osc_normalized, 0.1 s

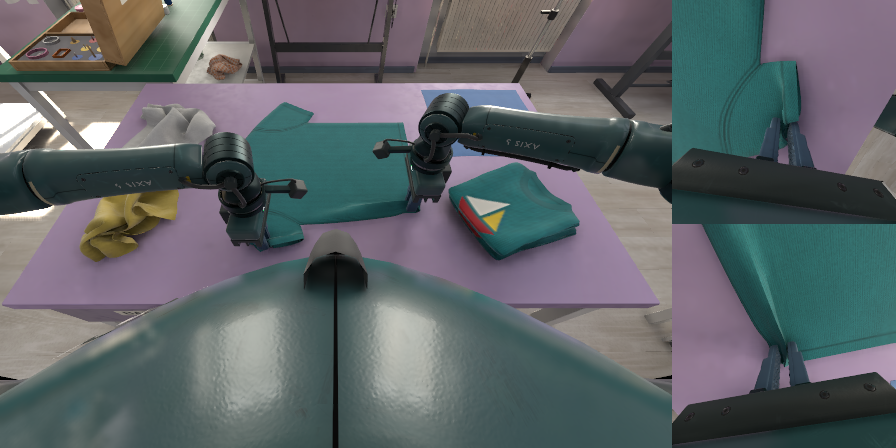R 460 -164 834, 1 0 -100, 100 0 1, 13. L 367 144 834, -1 0 -100, -100 1 1, 13. Base. Head 0 57. Camera 98 0 1310, 54 0 -84, 0 -100 0

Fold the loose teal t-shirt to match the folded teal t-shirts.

[-0.001, -0.004, 0.006, 0.002, 0.004, -0.001, 0.88, -0.004, 0.001, 0.000, -0.005, -0.001, 0.012, 0.88, 0.000, 0.000, 0.000, 0.000, 0.000]
